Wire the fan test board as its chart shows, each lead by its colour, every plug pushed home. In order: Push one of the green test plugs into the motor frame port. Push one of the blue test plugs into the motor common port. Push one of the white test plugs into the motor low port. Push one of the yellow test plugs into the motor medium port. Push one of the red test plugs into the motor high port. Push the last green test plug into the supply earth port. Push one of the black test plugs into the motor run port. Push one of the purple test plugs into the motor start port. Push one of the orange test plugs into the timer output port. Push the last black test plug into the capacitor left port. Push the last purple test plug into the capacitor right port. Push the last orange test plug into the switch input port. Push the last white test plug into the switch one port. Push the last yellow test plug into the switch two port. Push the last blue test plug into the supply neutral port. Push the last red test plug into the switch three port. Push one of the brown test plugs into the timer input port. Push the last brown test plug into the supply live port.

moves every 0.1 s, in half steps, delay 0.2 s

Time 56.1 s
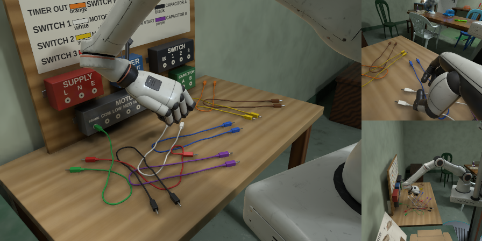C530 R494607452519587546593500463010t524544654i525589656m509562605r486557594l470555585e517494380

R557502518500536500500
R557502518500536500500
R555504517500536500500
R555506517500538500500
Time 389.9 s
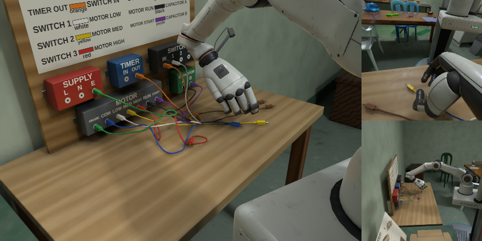C530 R551614464548587512526499403010t525544654i525589657m509561605r486557594l470555585e542515402

hold
hold
R516506501
R531514502
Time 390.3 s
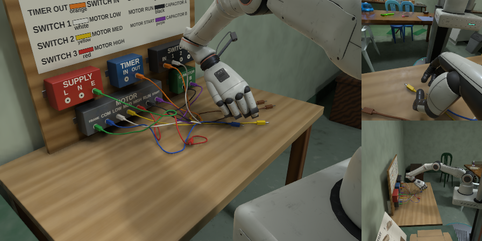C530 R551615464548587511525499403010t525544654i525589657m509561605r486557594l470555585e542515402

R537524502
R534528501
R526530498
R516528497
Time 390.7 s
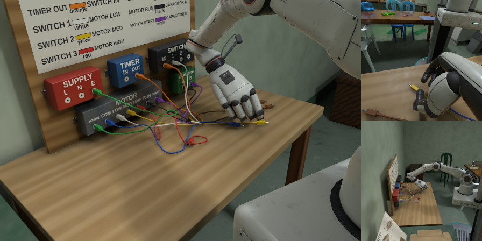C530 R558620465548587511525499403010t525544654i525589657m509561605r486557594l470555585e545517403

R509524499
R504520499
R503512499
R501506498
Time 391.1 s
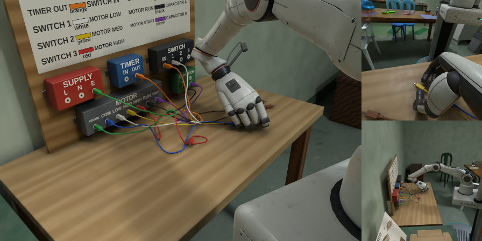C530 R560625465548587511525499403010t525544654i525589657m509561605r486557594l470555585e546520404

hold
Rt499500501
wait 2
Rt499504500i500495500
hold
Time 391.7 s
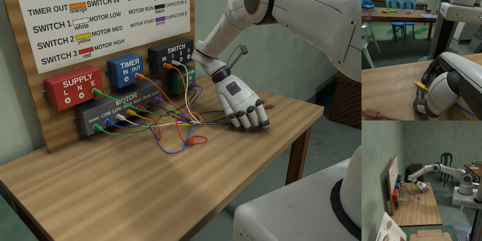C530 R560626465548587512525499403009t525545654i525589656m509561605r486557594l470555585e546520404

hold
Rt499503500i500496500
Ri500496500
Ri500496500
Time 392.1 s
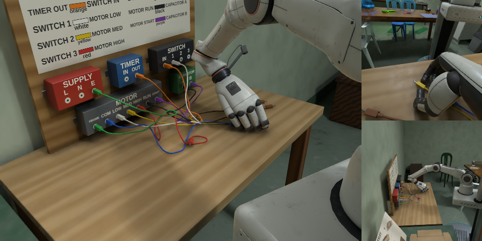C530 R560626465548587512526499403002t525549654i525583656m509561605r486557594l470555585e546520404

Rt499503500i500495500
Rt500502499i501497499r500500499
Rt501510495i502490494m500500496r500500496l500501497
Rt502518491i504484490m500499495l501500496
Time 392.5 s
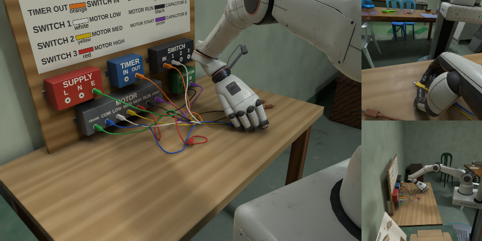C530 R560626465548587512526499403000t525550654i526580656m509561605r486557593l470555585e546520404

Rt502519491i503483489m500500495r500500496l501501496
Rt502519492i502482490m500500495r500500496l501501496
Rt502517493i496484491m500500495r500500496
R501500498t503517492i496483490m500500496r500501496l500501497
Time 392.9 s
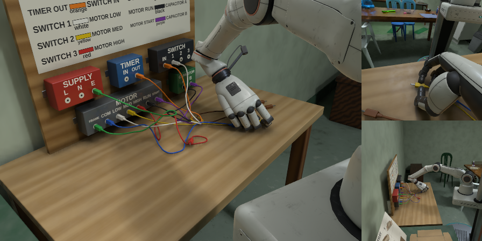C530 R560626465548587512525499403000t524553653i530580656m509561598r486557587l470557579e546520404

Rt504518491i503481488m500500496r500501496l500501497
Rm500500496r500501496l500501497
Rm500501496r500501496l500501497
hold
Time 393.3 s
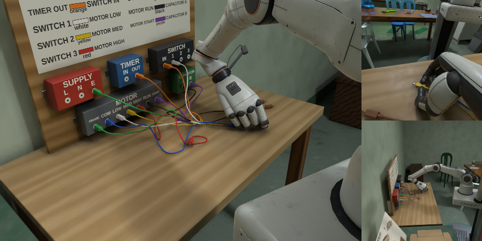C530 R560626465548587512525499403000t524552653i526580657m509561592r486558583l469558575e546520404

Rm500502498r499502498l500501498
R501496498
R501490498
R502480501t504517492i504482489m500501499r500502499
R503472499t504512495i503486492m500501498r500502498l500501499
